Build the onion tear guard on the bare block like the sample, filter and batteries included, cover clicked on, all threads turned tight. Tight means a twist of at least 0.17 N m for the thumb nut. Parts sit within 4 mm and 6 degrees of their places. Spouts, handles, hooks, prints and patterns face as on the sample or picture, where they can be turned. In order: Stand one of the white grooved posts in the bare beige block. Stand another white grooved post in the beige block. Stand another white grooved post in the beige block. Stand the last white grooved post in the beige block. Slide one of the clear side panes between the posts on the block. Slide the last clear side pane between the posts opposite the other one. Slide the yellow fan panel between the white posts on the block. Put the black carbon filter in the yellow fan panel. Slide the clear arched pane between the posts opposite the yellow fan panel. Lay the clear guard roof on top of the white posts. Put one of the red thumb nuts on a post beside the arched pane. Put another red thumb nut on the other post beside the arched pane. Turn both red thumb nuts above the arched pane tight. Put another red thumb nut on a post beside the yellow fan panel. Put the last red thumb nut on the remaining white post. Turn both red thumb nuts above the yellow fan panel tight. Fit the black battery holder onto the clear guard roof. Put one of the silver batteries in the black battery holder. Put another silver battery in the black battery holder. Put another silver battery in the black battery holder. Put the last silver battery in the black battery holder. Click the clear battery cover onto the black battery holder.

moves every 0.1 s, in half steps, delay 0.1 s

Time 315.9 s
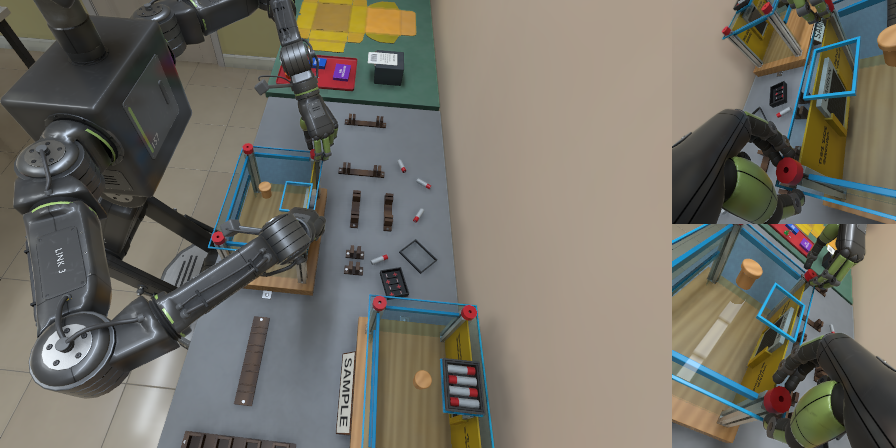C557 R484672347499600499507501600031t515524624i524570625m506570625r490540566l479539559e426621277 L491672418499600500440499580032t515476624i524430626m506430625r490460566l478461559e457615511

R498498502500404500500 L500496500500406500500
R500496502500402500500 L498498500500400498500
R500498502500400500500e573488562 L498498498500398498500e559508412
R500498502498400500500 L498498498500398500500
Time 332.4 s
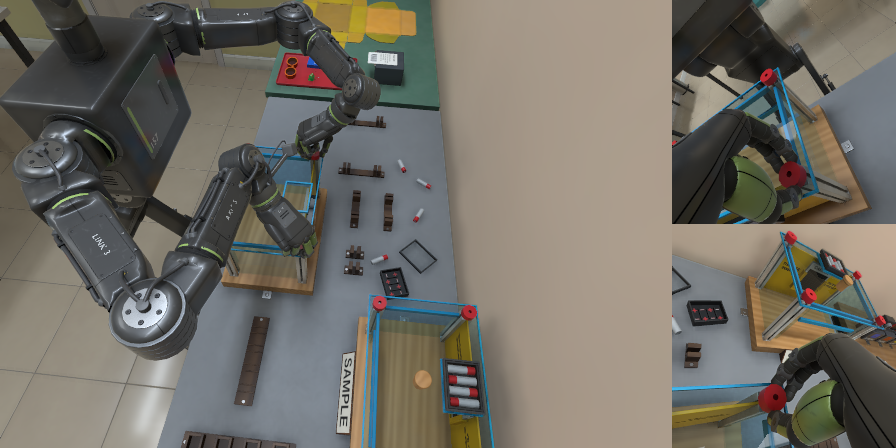C557 R484672345499600499579500438017t511529624i524565625m506557624r490543556l478542551e443621289 L490671416500600499600500503019t514472624i524437625m506438625r490458556l478458551e476621475

R500500512500462500500t503494500i500506500m501510500r500498504l501498502e475488478 L499498504500500498500
R499500506500434500500t503496500i500503500m501509500l501497503 Lt504481494i497511496r500499500
R496498501500418500500t502499500m500508500r500498507l500498505
R496496499500414498500t501501500m500503500
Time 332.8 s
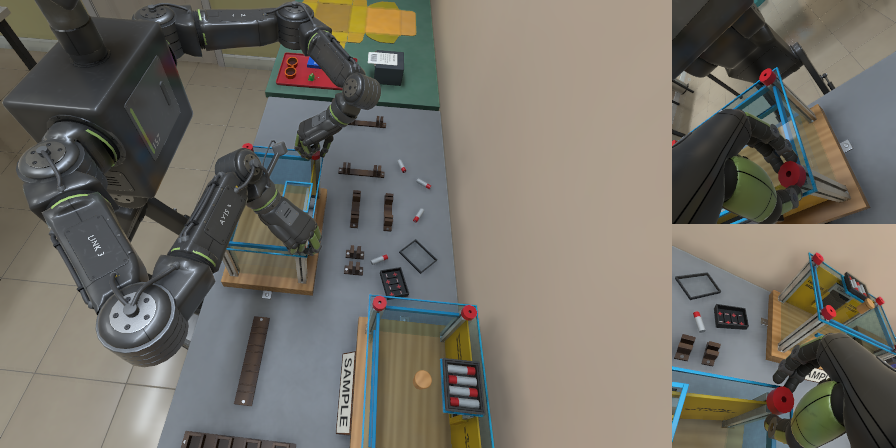C557 R485673347499600499592500461031t514523624i524570625m507568625r490541559l479540553e438619284 L491671416500600499600500503019t514471624i524437625m506438625r490458556l478458551e476621475

R498496500500412498500m500499500l501499503
R498496500500412498500r500500502l501500502e434490467
R500496500500416498500r500500502
R500496500500422498500r500500502l500500501
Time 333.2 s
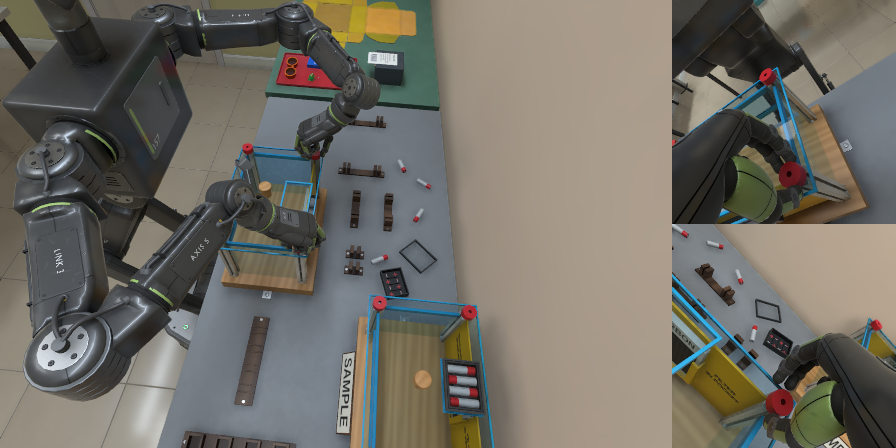C557 R484673347499600499597501523031t515524624i524570625m507570625r490541564l479538557e422619275 L491671416500600499600500503019t515472624i523436625m506439625r490457556l478458551e476621475

R500498500500448498500l500500501
R502496502500478498500l500500501
Rl500501501
hold
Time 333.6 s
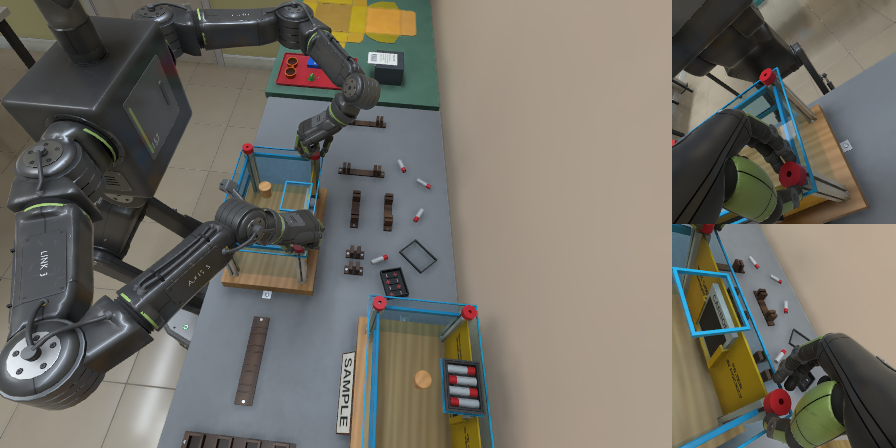C557 R484672347500600500581500558031t515523624i524570625m507570625r490541566l479539559e418618273 L491671416500600499600500503019t515472624i523436625m506439625r490457556l478458551e476621475

Rt500499500i500497500m500497500
R498498502i500495500m500496500
R498498502500502500500m500496500
R498498502500504502500i500495500m500496500
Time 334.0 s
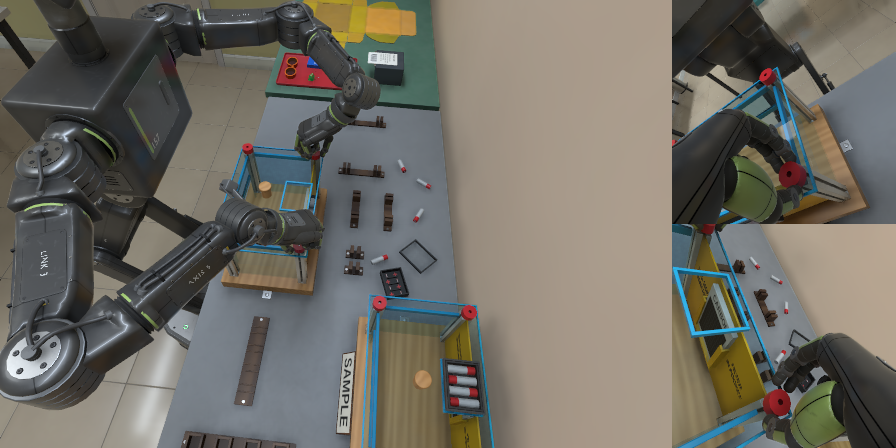C557 R484672347500600500581500559029t515522624i524566625m507567625r490541566l478539559e418618273 L491671416500600499600500503019t515472624i523436625m506438625r490457556l478458551e476621475

Ri500495500m500496500
R497498504500502500500i500495500m500496500
R497498504498504498500i500495500m500496500
R498498502498510500500i500495500m500496500
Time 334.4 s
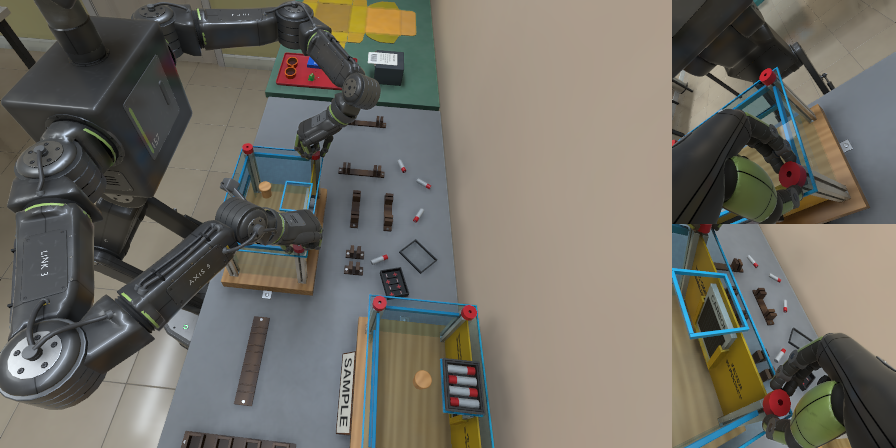C557 R484672347499600500582501557025t515522624i524561625m507563625r490541566l478539559e418618273 L491671416500600499600500503019t515472624i523436625m506438625r490457556l478458551e476621475

R498498502500518500500i500499500m500495500
R498498502500524500500t500505499i499498499m500499499
R498498502500524500500t501518496i498493497m499495497r500500498l501500499
R497498504500524500500t502524494i498489496m499491495r500500497l501500497
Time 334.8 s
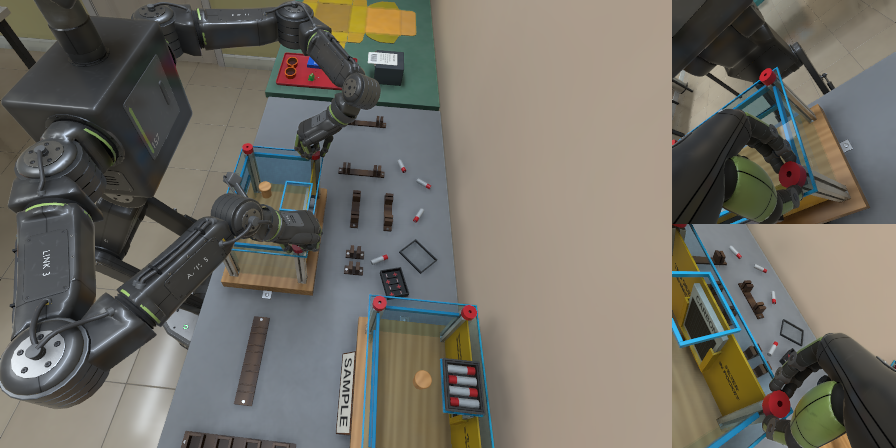C557 R484672347499600499589501545022t515522624i524559625m507560625r490541566l478539559e418618273 L491671416500600499600500503019t515472624i523436625m506438625r490457556l478458551e476621475

R497496504500524500500
R499496504500524500500i498488496m499490496r500500497l501500497
R500498502498524500500r500500497
R498498502498524500500l500500498
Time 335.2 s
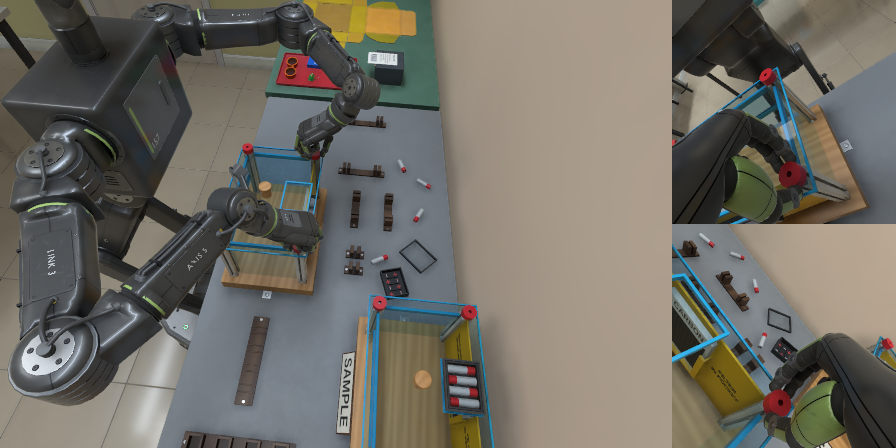C557 R484672347499600500596501528019t514525624i524558625m506560625r490540562l479539556e421619274 L491671416500600499600500503019t515472624i523436625m506438625r490457556l478458551e476621475

R497496504500524500500r500500497l500500498
R497498504500524500500
R497498504500524500500r500501497l500501498 Lt502481494m500508497
R498498502500524500500
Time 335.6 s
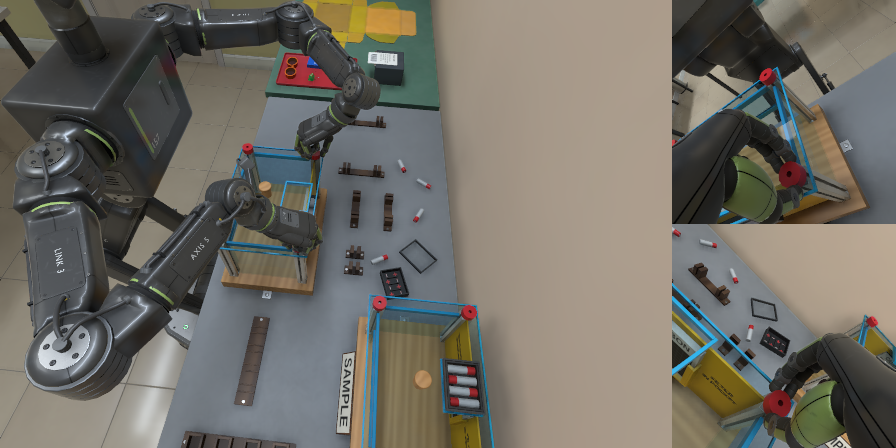C557 R484672347500600499599501510019t514524624i524558625m505559625r490540559l479539553e424619276 L491671416500600499600500503019t515472624i523436625m506439625r490457556l478458551e476621475

R498498502500524500500
R498498502498524500500r499501499l500501499
R497498504498524500500
R497498504500524500500
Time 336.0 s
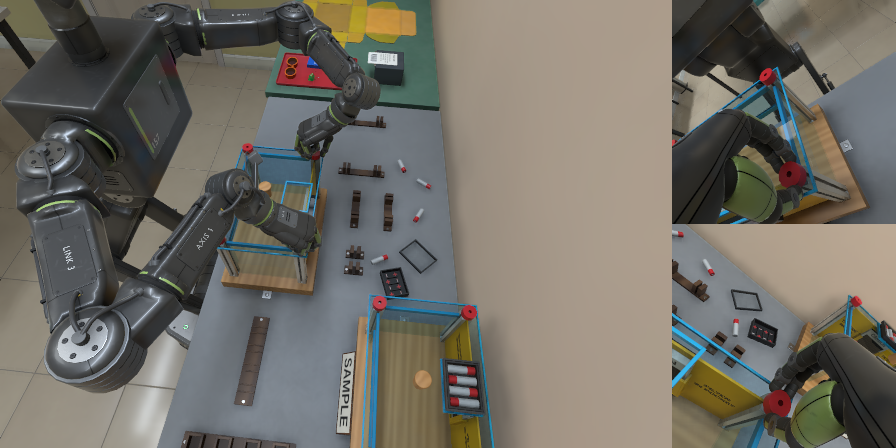C557 R484672347500600499600500494019t514524624i524558625m505559625r490541557l478541552e428620278 L491671416500600499600500503019t515472624i523436625m506438625r490457556l478458551e476621475

R497496504500524500500t503523493r500501499l500501499
R497496504500524500500t502521494
R499498504500522500500t503524493i498487495m500489495r500501499
R499498504500516500500t503527491i497486494m500488494
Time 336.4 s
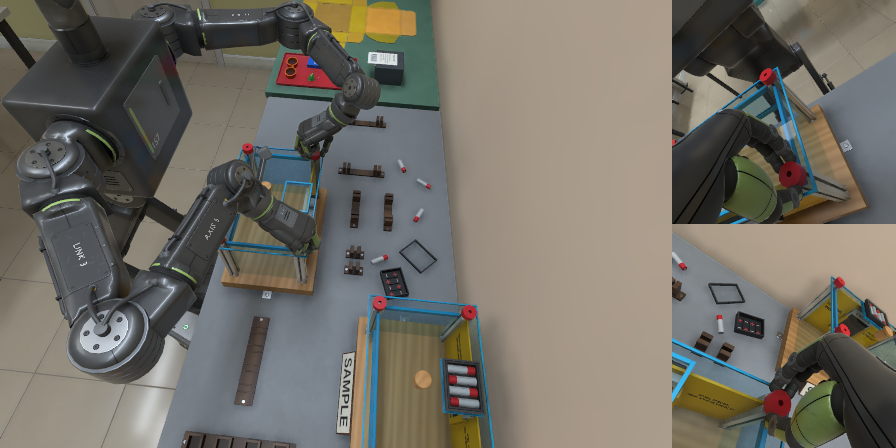C557 R484672347500600499597500474019t514525624i524558626m505560625r490542556l478542551e433621281 L491671416500600499600500503019t515472624i523436625m506438625r490457556l478458551e476621475

Rt504530490i497485494m500486494
hold
hold
R493498503498498502500t503526492i497487495m500488495 L501500506500498500500t501484495i499510497m500507497
R489500502498494502500t501511498i499495498m500495498 L503500507502496500500t500493498i500504499m500503499
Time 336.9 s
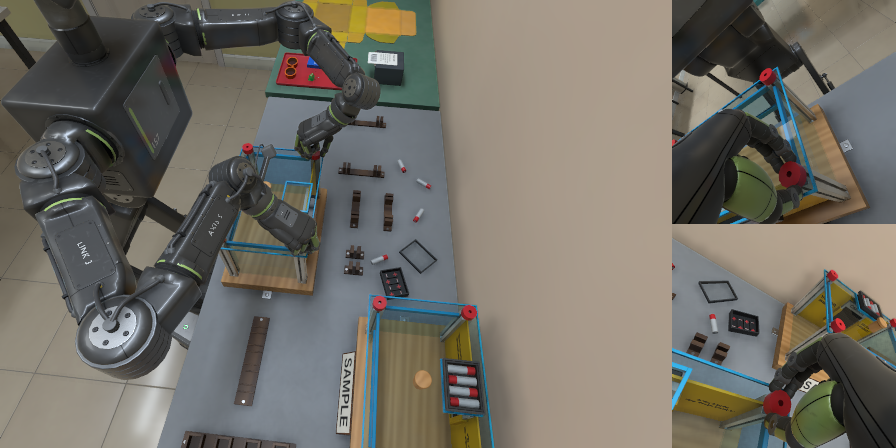C557 R484672347500600499595500470019t514525624i524557625m506559625r490543556l478542551e435621282 L491671416500600499600500503019t515472624i523436625m506438625r490457556l478458551e476621475

R491500503498492502500t500499500i500501500m499500500 L503500509502492500500t500501500i500499500m500499500
R491500503500484502500t500496500i500502500m499502500 L501498508502484498500t501503500i499497500m500498500
R493500503500452502500t499495499i500503499m500504499 L499500508500452498500t501505500i499496500m500497500
R494500501500420502500t500494500i500510499m501509499r500499504l500498503 L499500506500418500500t501504500i500496500m500498499e480502564
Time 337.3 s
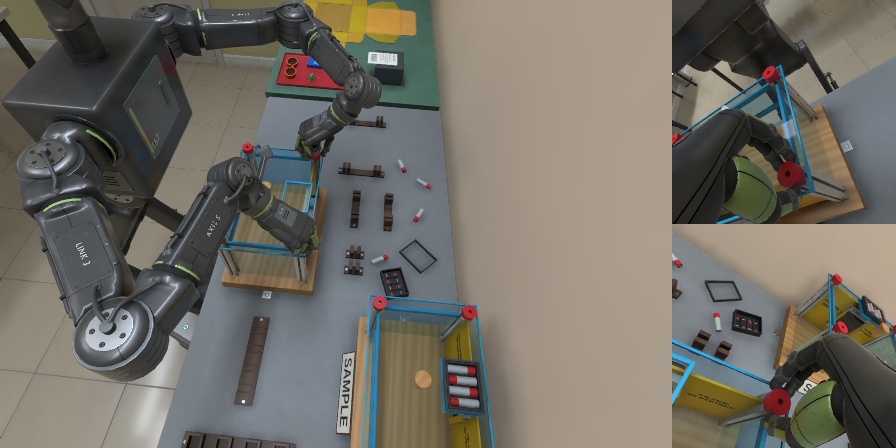C557 R484672347499600498597500476023t515524624i524561626m505562626r490543556l478542551e433621281 L491671417500600501600500509024t514473624i523434625m506435626r490457556l478458551e476621476

R496500501500404500500t501500500i499511499m501509499l500499503 L497500504500402500500i500498500
R498498500500404498500t501503501i499507500m501506500r500497504l500499503e440484470 L498498502500402500500
R500496498502412498500i500501500m500501500r500499505l501498504 L498498502498404500500
R500496498502418498500 L500498502498406500500e458488574
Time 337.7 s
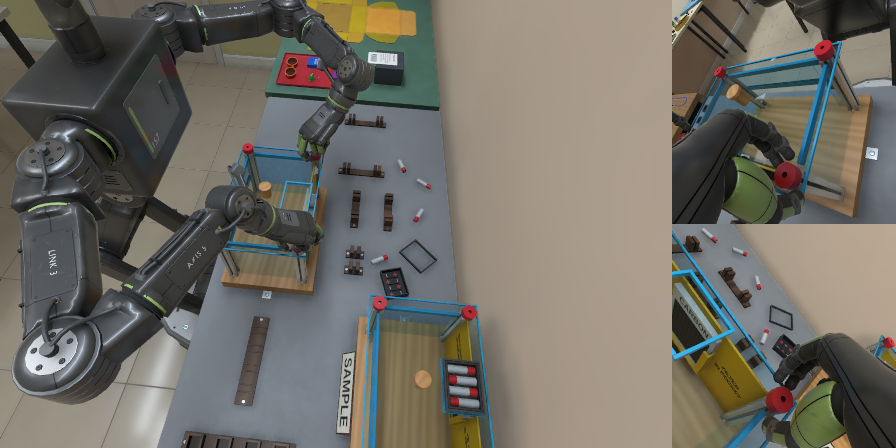C557 R483673347498600498595502530036t515520624i524571625m506571625r490542559l478541553e420619274 L491671417500600501580499560030t514477624i523431625m506432625r490457556l478458551e470622491

R500496500502422500500m500498500r500500504l501499503 L498498502498408500500
R500496500500422500500i500499500 L498496502500406500500
R500498502500418498500r500500502l501500502 L498496502498410500500
R500498502500414498500 L498498502498416498500
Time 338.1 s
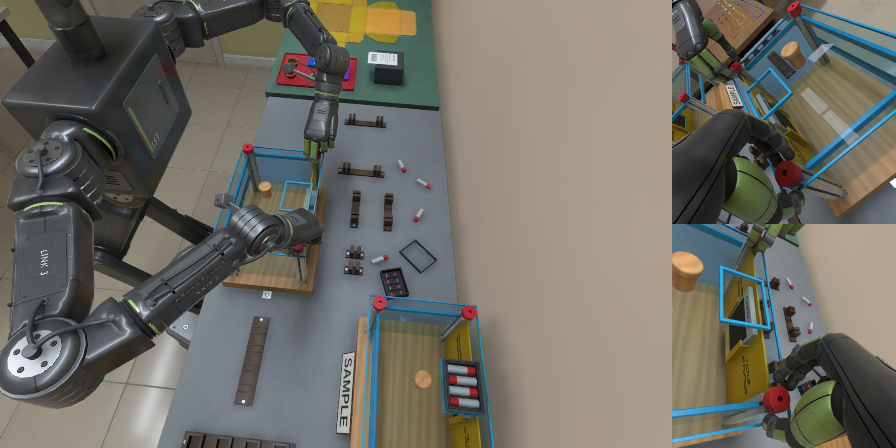C557 R483672347499600498555502583032t515523625i524570625m506570625r490540565l479539558e419618273 L491671417499600502514498599031t514477624i523431625m506432625r490457556l478458551e462619505

R500498502500410500500 L498498502498420500500e480472521
R498498502502406500500l500500501 L496498501500422500500m500502500e490484513
R498498502502404500500 L496498501500422500500
R500496502500406500500 L498498502500420500500
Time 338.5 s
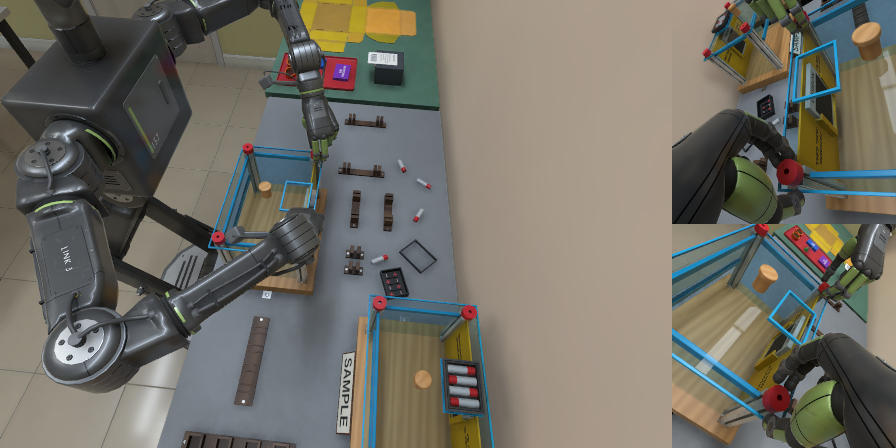C557 R483672347499600499502501600032t515523625i524570625m506570625r490540566l479539559e429621279 L491671417499600501462499593031t514477624i523431625m506432625r490457556l478458551e457614510

R500498502500408498500e572498554 L500498500500414500500
R498498502500406498500 L500496500500408500500m500502499
R498498502498402500500e567486561 L498496500498400500500e549502435
R498498502498400500500 L498496500498398498500m500500499
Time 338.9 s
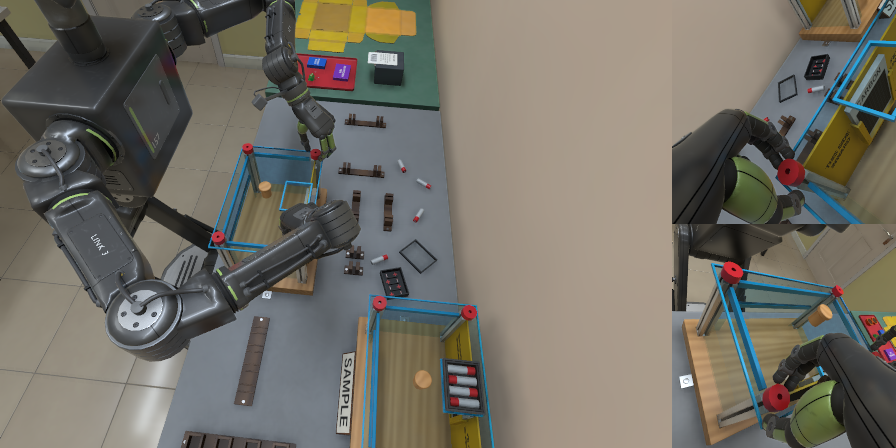C557 R484672347500600501431499572032t515523625i524570625m506570625r490540566l479539560e443621289 L491671417498600501412498547030t514477624i523430625m506433625r490457556l478458551e462616505

R500496502498406500500e551482559 L498498498500398498500m500499500
R498498502500440500500 L498498498502398500500m500496501r500501502l500501501e550488401
L496498497502406502500i501500500m500497501r500503503e537456405
L496496497502440500500t500499500r500502506l501502505e520456438
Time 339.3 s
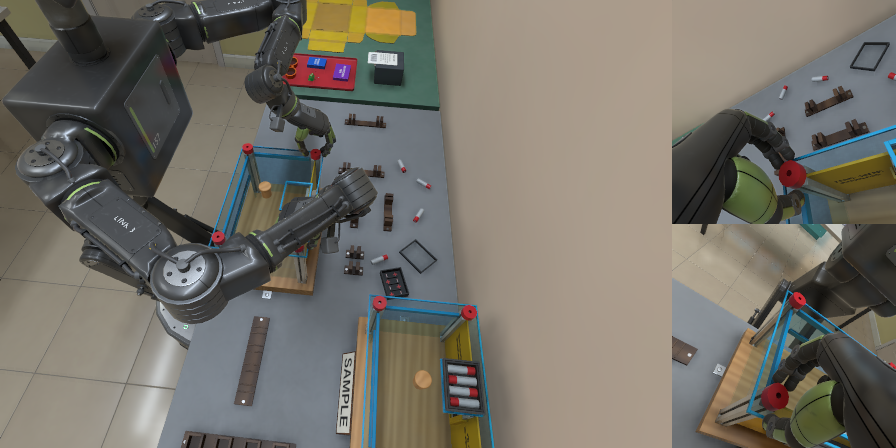C557 R484671347499600500402499520032t515523625i524570625m506570625r490540566l479539560e453618300 L491671417500600499401500483030t514477624i523431625m506433625r490457556l478458551e473615487

R496500497 L496500499502476500500r500501505l500500504
Ll500501503
Lr500500502l500500502
Lr500500502
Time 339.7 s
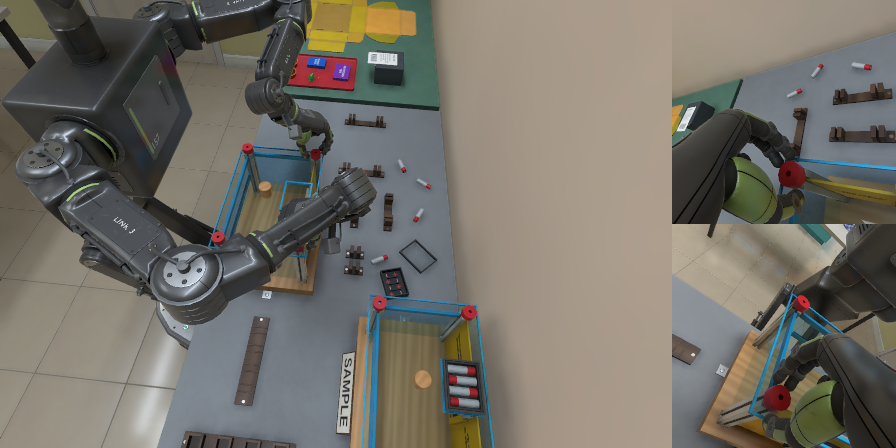C557 R484671347499600500401499517032t515523625i524570625m506570625r490540566l479539560e453618300 L491671417500600500414500449031t515476624i524431625m506430625r490460562l478460556e475610479

Lr500500502l501500502
Rt500506499i500496500m500496500 L498498500500502500500t500496501i500505500m500505500r500500502l501501503
R494498501500502500500 L500496502500504500500r500500502
R494498501500524500500t500506499i500496500m500496500 L502498502500524500500t500496500i500505500m500505500l500500501
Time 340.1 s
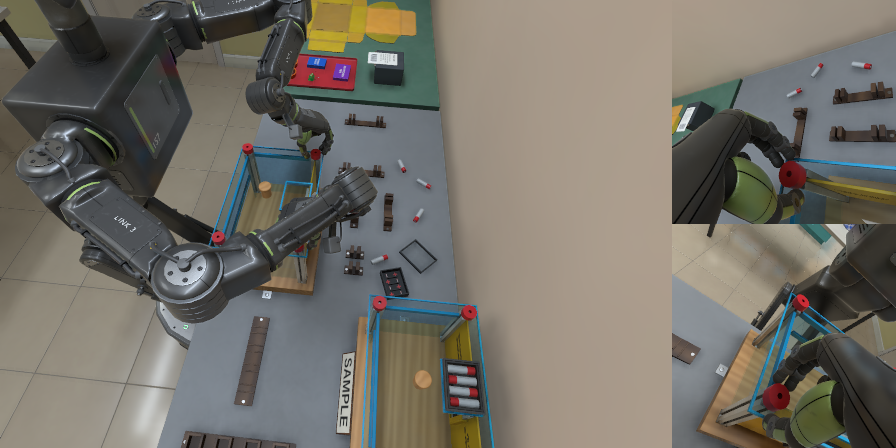C557 R484672347499600500401499517030t515524625i524569625m506569625r490540566l479539560e453618300 L491671417500600500414499450029t515475624i524432625m506431626r490460565l479461559e475610479

R496498501500560500500t500503500i500501500m500496500 L500498502500560500500t500499500i500506500m500505500
R498498502500584500500t500499500m500496500 L498498502500584500500i500506500m500505500
R498498502498592500500t501505499i499497499m500498499l500500499 L498498502500594500500i500500499m500506500
R498498502500592500500t502513497i499493499m499496498r500500497l500500498 L498500502498596500500t501493498i499503499m500502499
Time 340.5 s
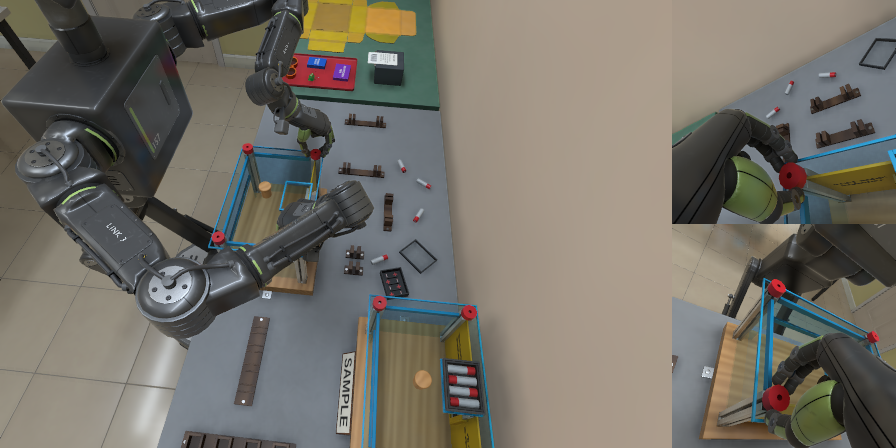C557 R484672347499600500415499552024t515527624i524568625m507565625r490540566l479539560e448619294 L491671417499600500401499485022t515475625i524437626m506438626r490460566l478461560e471609489

R498498502500594500500t502520494i499490498m499493497l501500497 L496500501498596500500t501484496i499507498m500504497r500500498l501500498
R498498502500594500500r500500497 L496500501500596500500t501477493i498511497m500507496r500500497
R498498502500594500500t502520494i499491497m500492497r500500497l501501497 L498498502500592500500t501478493i498512496m500509496r500500497l501500497
R498498502500592500500t503519494 L498498502498586500500r500500497
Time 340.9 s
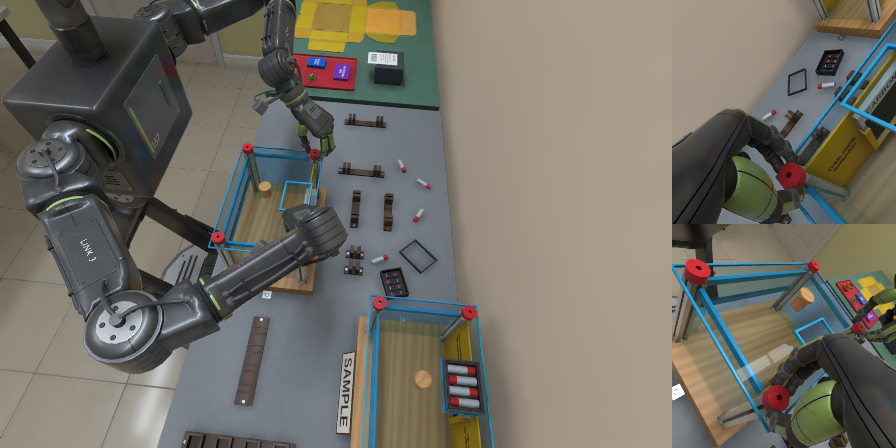C557 R484672347499600499467501595020t514529624i524565625m506563624r490540563l479539557e435621282 L491671417499600501415498552020t515472624i524437626m506438625r490460564l479461558e462611505

R498498502498592500500r500500497l500500498 L500498502498580500500r500500497l501500497
R498498502498594500500r500501497l500500498 L499498504500574500500r500500497
R498498502500590498500 L499498504500576500500r500500497l500500498
R497498504500586498500r500501497l500501498 L500498502500580500500t501480494r500499497l500500498
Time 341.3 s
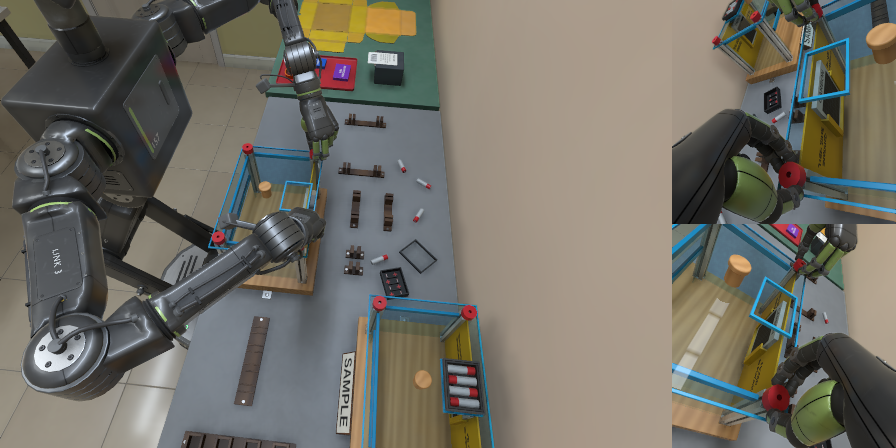C557 R484672347499600498535503594019t514529624i524565625m506563624r490540559l479539554e422619275 L491671417500600502459498591019t515472624i524437626m506438625r490460561l479461555e458611509

R499498504500582500500 L500498502500586502500
R499498504500580502500 L499498504500592502500r500499498l500499498
R499498504500580500500r500501499l500501499 L497498504500596502500
R500500502500584500500 L497498504500596500500
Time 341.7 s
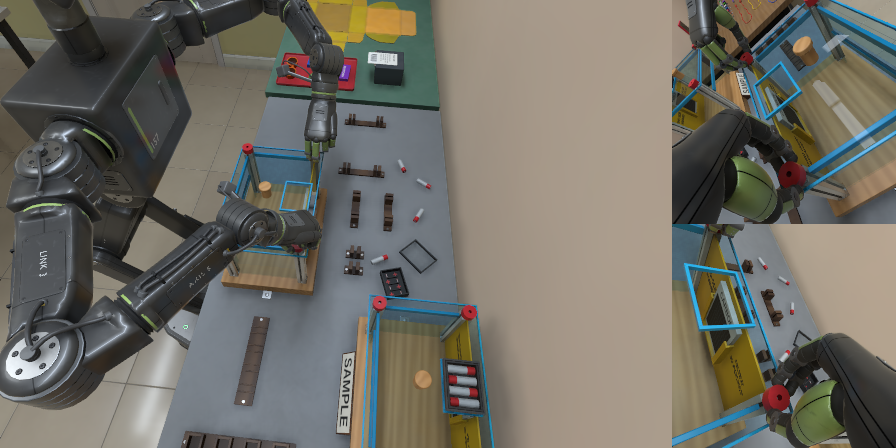C557 R483672346498600498582502556019t514529624i524565625m506563624r490541557l478540552e418618273 L491671417500600502520498598019t515471624i524437626m506438625r490459558l479460553e463616504

R500498502500590500500 L497498504500596500500i498513496m499510496r499499499l500499499
R502498502500594500500 L499498504500594500500t501481494i498512496
R502498502498594500500 L499500504500596502500r500499499l500499499
R500498502498594502500 L499500504500594500500i498513496r500499499
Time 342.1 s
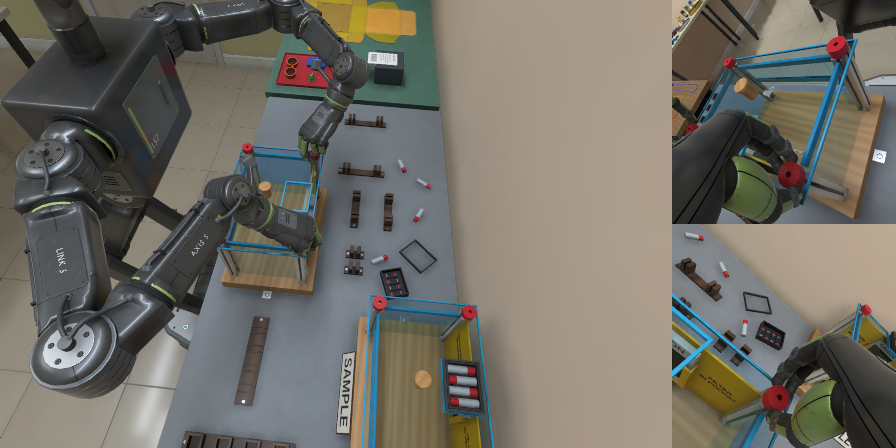C557 R484672346499600500600501495019t514529624i524565625m506563624r490542556l478541551e427620277 L491671416501600500579499561019t515471624i524437626m506438625r490458557l478459551e471621490

R500498502498594502500 L499498504500592500500
R500498502498564502500 L499498504500564500500
R500498502498528500500
hold
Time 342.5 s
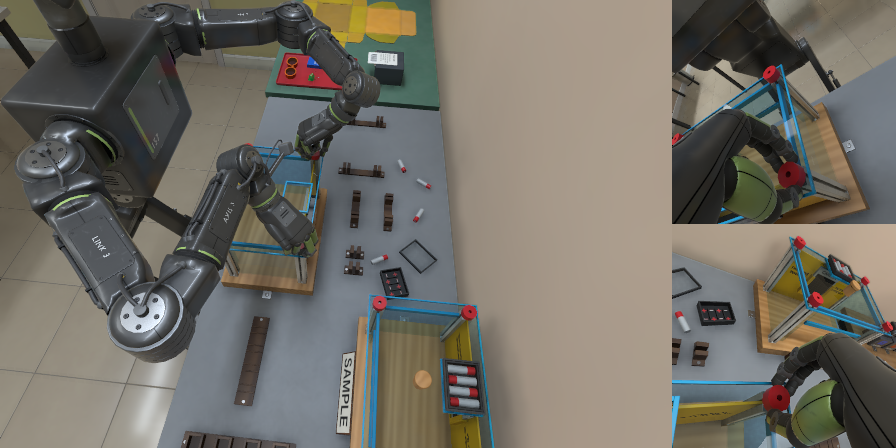C557 R484672346499600500580501440019t514529624i524564625m506563624r490542556l478541551e442623288 L491671416500600499600500505019t514471624i525437626m506438625r490457556l478458551e476622476

hold
R499500504497498504500t504517495i499492498m500494498r499501499e505486505 L499498504502498500500t502483495i498510497m500509496e503488496
R499500506495494505500t502507498i499497499m500498499r500501500e507480505 L501500504504496501500t501493499i499504499m500504499e500492498
R499500506495492503500t500499500i500501500m500501500r500499500 L501498504502492498500t500501500i500499500m500499500e500498502
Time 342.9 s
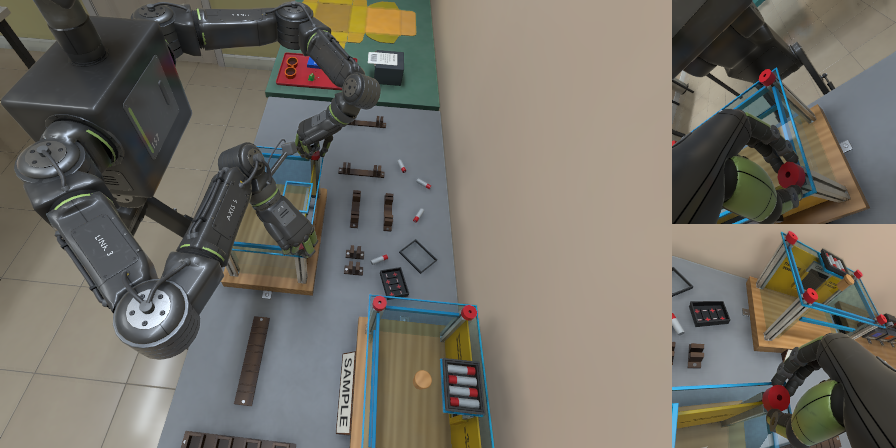C557 R484672346500600500578500438019t514529624i524564625m506563624r490542556l478541551e443622289 L491671416500600499600500503019t514471624i525437626m506438625r490457556l478458551e476621475

R499500504498484502500t500497500i500503500m500502500r500499500e493486493 L501498504500482498500t500503500i500497500m500497500
R497500504500452502500t500496500i500503500m500503500 L501500504500450498500t500505500i500496500m500496500
R497500504500420502500 L499500504500416500500t501505500i499494499m500494499r500500503l500501503e480506564
R496498499500404500500i500499500 L497498504500400500500t501502500r500501504
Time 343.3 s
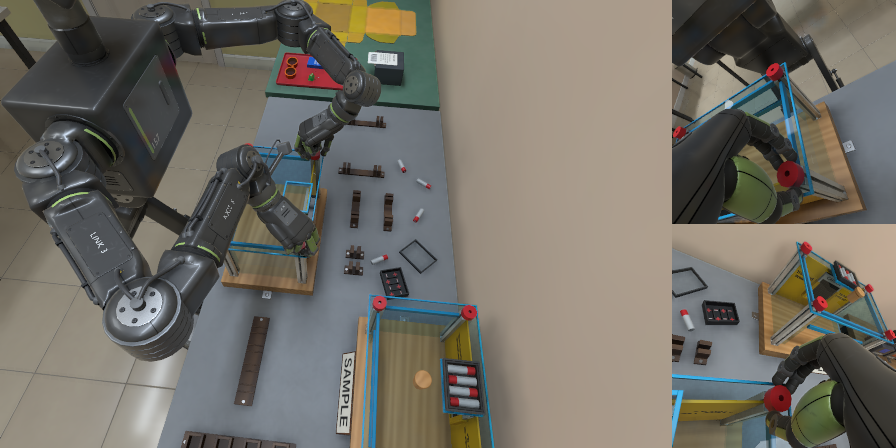C557 R484672347498600498588501453025t514526624i524567625m506566625r490542556l478541551e440619286 L491671417500600501598500520026t514474624i525434626m506434626r490457556l478458551e475621479

R496496499500400500500i500499500 L495498503500398500500m501496499r500502507l501502506e464496583
R496496499500404500500t500499500m500501500r500500501l500500501 L496498501498400500500i499500500m501500500
R498496500500410500500i500501500m500502500r500500502l500500502 L496496501498406500500i500501500r500499503l500500503
R500496498502414498500t501499500l500500503 L498496502498408500500r500500502l500500502
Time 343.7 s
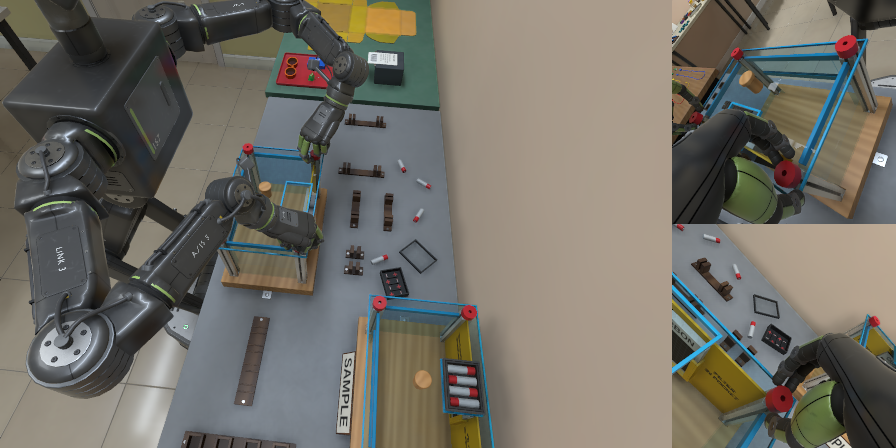C557 R483673347498600497598503521028t514525624i524567625m506568625r490542556l478541551e423619275 L491672417500600501560499580033t515477624i524429625m506429625r490459563l479461557e468621496

R500498500502420498500i500501500r500500502 L498498502498408500500r500500502e461478557
R500498500502422500500i500501500r500500502l501498503 L498498502498412500500r500501502
R500498500500424500500i500501501m500501501r500497504l501498503 L498496500498418500500l501500501
R500500500500422498500r500497504l500500503 L496498499500422500500
